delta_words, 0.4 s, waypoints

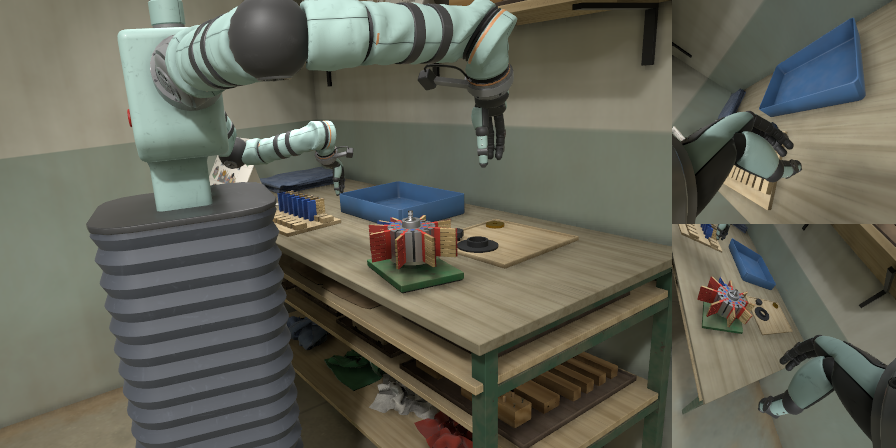R 229 133 813, 0 100 1, 48 0 88, 52, tips 13 7 105, 17 72 105, 4 72 105. L -17 314 1509, 1 100 1, -21 1 -98, 16, tips 13 -25 105, 18 -54 105, 3 -54 106. Base. Camera 1286, -2 27 96, 100 8 0

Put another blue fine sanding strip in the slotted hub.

R right 0 tipaway 0 open 1t500500500i500500500 L left 59 down 11 away 136 ccw 19 open 1t500500500i500500500m500500500 B500500500
